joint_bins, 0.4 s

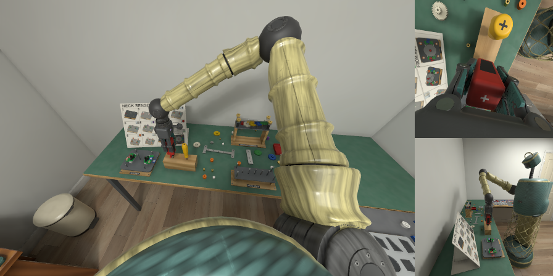R joints 121 27 49 111 -69 -59 10, 676 -60 175, -1 0 -100, -85 53 0, 42. Torso joints 673. Base. Head -24 44. Camera 125 -34 726, 66 -30 -69, -41 -91 0

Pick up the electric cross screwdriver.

131 128 129 128 131 126 126 72 128 128 128 128 128 128
